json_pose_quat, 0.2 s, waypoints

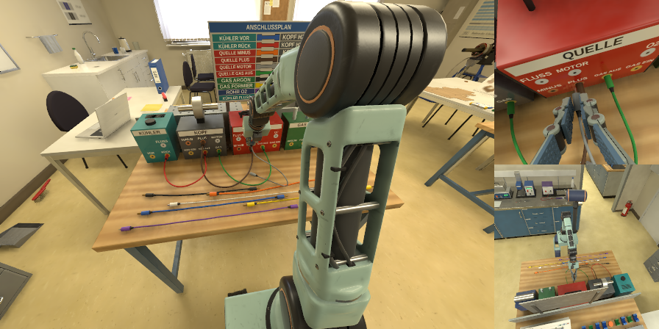R 639 5 120, 57 0 -82, 0 -100 0, 13. Base. Head -9 41. Camera 3 122 547, 74 -11 -66, -15 -99 0
{"arm": {"position": [0.639, 0.005, 0.120], "rotation": [0.000, -0.955, 0.002, -0.296], "gripper": 0.013}, "base": [0.000, 0.000, 0.000], "head": [-0.151, 0.720]}

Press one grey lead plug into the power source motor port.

{"arm": {"position": [0.643, 0.001, 0.120], "rotation": [0.003, -0.954, -0.009, -0.300], "gripper": 0.000}, "head": [-0.148, 0.720]}
